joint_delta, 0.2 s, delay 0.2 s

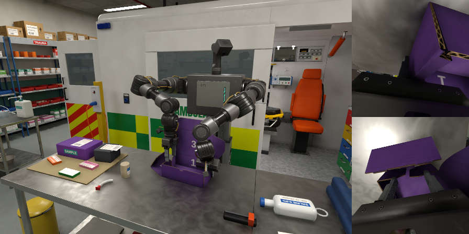R joints 98 17 -115 103 -66 3 86, 489 -133 82, 0 0 -100, -100 3 0, 69. L joints 88 -3 -127 59 -72 42 -32, 485 92 21, -47 3 -88, -5 -100 0, 10. Torso joints 835. Base. Camera 1427 313 586, -88 -39 -26, -40 92 -1

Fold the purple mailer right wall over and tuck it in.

R552544509485503616249516 L493472454447488567460498 T499 B500500500
